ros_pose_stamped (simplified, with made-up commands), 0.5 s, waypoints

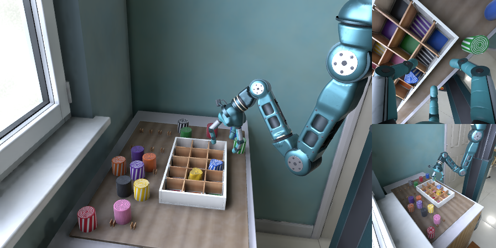R 371 -189 119, 9 -10 -99, -98 -16 -8, 78, tips 0 -47 153, 40 23 153, -42 24 152. Base. Camera 396 817 707, 11 -88 -46, -99 -14 3
pose: {position: {x: 0.3709, y: -0.1891, z: 0.1188}, orientation: {x: 0.757, y: -0.650, z: 0.069, w: 0.008}}
gripper: {position: 0.0779}
thumb: {thumb_x: 0.0000, thumb_y: -0.0473, thumb_z: 0.1526}
index: {index_x: 0.0402, index_y: 0.0232, index_z: 0.1527}
middle: {middle_x: -0.0417, middle_y: 0.0240, middle_z: 0.1522}
base: {forward: 0.0000, left: 0.0000, turn_left: 0.000}

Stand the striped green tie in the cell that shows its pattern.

pose: {position: {x: 0.3149, y: -0.3080, z: 0.0881}, orientation: {x: 0.684, y: -0.728, z: 0.040, w: 0.011}}
gripper: {position: 0.0777}
thumb: {thumb_x: 0.0000, thumb_y: -0.0472, thumb_z: 0.1526}
index: {index_x: 0.0401, index_y: 0.0232, index_z: 0.1527}
middle: {middle_x: -0.0410, middle_y: 0.0231, middle_z: 0.1522}
base: {forward: 0.0000, left: 0.0000, turn_left: 0.001}
